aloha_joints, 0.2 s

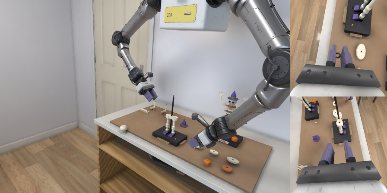R joints 20 54 -97 113 75 -18 111, 117 -124 1009, -20 75 -63, 96 26 1, 30. L joints 20 50 -113 91 -96 -19 -60, 117 211 894, 18 -68 -71, -97 -26 0, 16. Torso joints 765. Base. Camera 757 718 1366, -54 -78 -32, -83 56 5
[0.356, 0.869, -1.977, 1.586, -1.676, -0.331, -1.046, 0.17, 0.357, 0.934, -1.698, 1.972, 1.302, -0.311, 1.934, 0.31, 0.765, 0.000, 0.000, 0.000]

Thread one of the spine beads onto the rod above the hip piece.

[0.352, 0.898, -1.949, 1.762, -1.252, -0.323, -1.509, 0.00, 0.357, 0.935, -1.697, 1.974, 1.299, -0.312, 1.937, 0.31, 0.765, 0.000, 0.000, 0.000]
